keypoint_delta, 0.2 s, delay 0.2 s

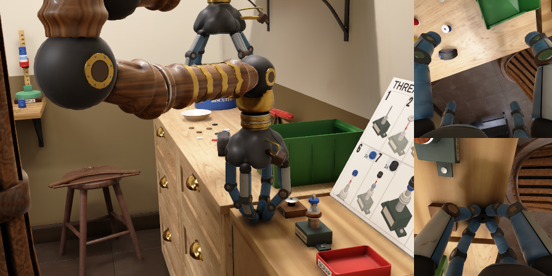R 89 425 1024, 0 100 0, -89 0 45, 22, tips 0 -20 180, 21 0 179, 0 21 180, -21 0 180. L 30 186 1362, 0 100 0, 60 0 -80, 195, tips 0 110 179, 110 0 179, 0 -110 179, -110 0 179. Camera 444, -1 25 97, 100 4 0

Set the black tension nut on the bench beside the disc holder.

R500476500515500494486500508t500492499i507500499m500507499r493500499 L500500500500500500500500500
